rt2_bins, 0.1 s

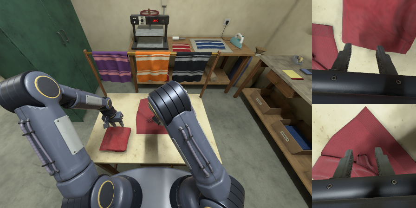R 472 -51 907, 11 -23 -97, -73 64 -24, 39. L 439 249 916, 0 -12 -99, 1 99 -12, 43. Base. Head 0 50. Camera 50 2 1599, 64 0 -77, 0 -100 0

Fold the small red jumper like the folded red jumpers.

0 126 123 127 133 129 116 172 128 121 127 130 127 128 173 128 128 128 128 128
